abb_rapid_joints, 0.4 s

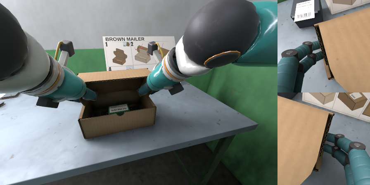R joints 57 53 -63 127 18 -82 153, 493 -134 114, 75 6 -65, 26 -94 22, 3, tips 0 -13 146, 12 10 147, -12 4 145. L joints 62 41 -66 123 -165 91 -23, 490 68 119, 77 -6 -64, -24 -95 -21, 0, tips 0 9 145, 12 -10 146, -12 -4 146. Torso joints 483. Base. Camera 196 -22 268, 86 -22 -47, -25 -97 0
T_ROB_R: MoveAbsJ [56.7,52.5,-62.7,127.3,18.0,-82.4,153.2], vmax, fine, tool0;
T_ROB_R: g_MoveTo 2.7;
T_ROB_R: Set_thumb [0.0,-12.8,145.8];
T_ROB_R: Set_index [11.5,9.8,146.7];
T_ROB_R: Set_middle [-11.5,4.2,145.4];
T_ROB_L: MoveAbsJ [62.1,40.6,-66.5,123.1,-164.5,90.6,-22.8], vmax, fine, tool0;
T_ROB_L: g_MoveTo 0.0;
T_ROB_L: Set_thumb [0.0,8.8,144.7];
T_ROB_L: Set_index [11.5,-10.1,146.2];
T_ROB_L: Set_middle [-11.5,-4.0,146.2];
Set_torso [483.3];
Set_base [0.0,0.0,0.0];

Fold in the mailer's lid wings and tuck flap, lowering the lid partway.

T_ROB_R: MoveAbsJ [56.6,54.1,-61.0,130.4,23.1,-84.7,152.8], vmax, fine, tool0;
T_ROB_R: g_MoveTo 21.7;
T_ROB_R: Set_thumb [0.0,-21.3,145.8];
T_ROB_R: Set_index [11.5,17.8,146.4];
T_ROB_R: Set_middle [-11.5,16.3,146.5];
T_ROB_L: MoveAbsJ [62.4,40.5,-66.6,122.6,-164.0,90.4,-23.4], vmax, fine, tool0;
T_ROB_L: Set_thumb [0.0,-1.4,139.9];
T_ROB_L: Set_index [11.5,4.5,140.5];
T_ROB_L: Set_middle [-11.5,3.0,143.0];
Set_base [0.1,0.0,0.0];
